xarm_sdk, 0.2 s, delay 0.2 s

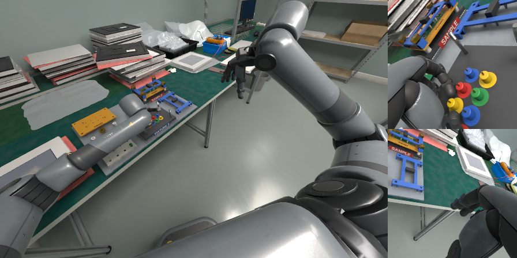R 505 -291 265, 0 0 -100, 100 0 0, 96, tips 17 -13 122, 29 106 123, 6 107 125, -18 107 121. L 662 66 33, 3 1 -100, -100 2 -3, 12, tips 17 -26 107, 25 -64 109, 6 -45 66, -13 -42 58. Base. Camera 125 -23 527, 63 -19 -75, -29 -96 0
right.set_servo_cartesian([504.6, -291.0, 264.5, -180.0, 0.0, 90.0])
right.set_gripper_position(850)
right.move_thumb(16.8, -12.7, 121.9)
right.move_index(29.1, 106.0, 123.5)
right.move_middle(5.6, 107.0, 124.6)
right.move_ring(-18.0, 106.8, 121.1)
left.set_servo_cartesian([661.8, 66.2, 32.8, -178.4, 0.3, -91.2])
left.set_gripper_position(104)
left.move_thumb(17.3, -26.0, 106.9)
left.move_index(25.5, -63.8, 108.9)
left.move_middle(5.6, -44.6, 65.7)
left.move_ring(-13.4, -41.9, 58.2)
base.move(0.0, 0.0, 0.0)

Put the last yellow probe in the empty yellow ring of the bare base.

right.set_servo_cartesian([504.7, -291.0, 264.5, -180.0, 0.0, 90.0])
left.set_servo_cartesian([662.0, 66.2, 44.1, -178.4, 0.3, -91.2])
left.set_gripper_position(121)
left.move_thumb(17.3, -25.0, 107.9)
left.move_index(25.5, -65.8, 108.9)
left.move_middle(5.6, -43.7, 74.2)
left.move_ring(-13.4, -40.6, 65.4)
